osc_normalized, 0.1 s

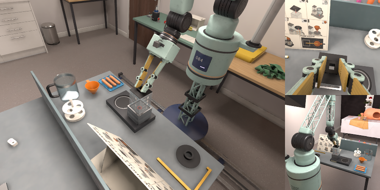R 687 -6 269, 57 0 -82, -1 -100 0, 33. Camera 1118 428 767, -53 -52 -68, -75 66 7

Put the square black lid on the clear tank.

[0.000, -0.001, -0.003, -0.004, -0.002, 0.001, 0.45]
